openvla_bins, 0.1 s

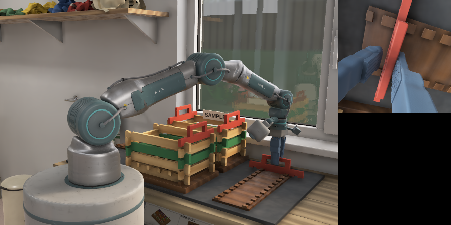R 421 192 1467, -1 98 18, -61 13 -78, 20. Base. Camera 526, 1 -98 -18

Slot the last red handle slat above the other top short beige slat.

128 128 129 128 128 128 0 128 128 128
